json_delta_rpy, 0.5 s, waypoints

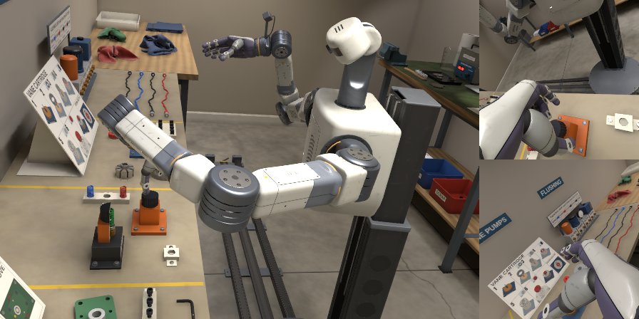R 427 -377 367, 79 50 -35, 54 -84 5, 96, tips 15 -12 123, 21 106 124, 4 106 125, -13 107 122, -28 104 102. L 508 157 156, 1 0 -100, 67 74 0, 41, tips 15 -8 124, 15 -86 125, 7 -43 74, -10 -40 66, -22 -39 60. Base. Camera 362 1142 724, -4 -90 -44, -99 -1 11

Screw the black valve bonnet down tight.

{"right": {"position": {"x": 0.0, "y": -0.1, "z": -0.1}}, "left": {"position": {"x": -30.0, "y": 51.7, "z": 39.2}, "rotation": {"roll": -0.4, "pitch": 0.4, "yaw": 16.2}, "grip": 0.49, "thumb": {"thumb_x": 0.1, "thumb_y": 4.0, "thumb_z": 0.0}, "index": {"index_x": 0.0, "index_y": -3.0, "index_z": 0.0}, "middle": {"middle_x": 0.0, "middle_y": -0.1, "middle_z": -0.4}, "ring": {"ring_x": 0.0, "ring_y": 0.0, "ring_z": 0.2}, "little": {"little_x": 0.2, "little_y": 0.0, "little_z": 0.0}}, "base": {"forward": 0.0, "left": -0.1, "turn_left": 0.0}}
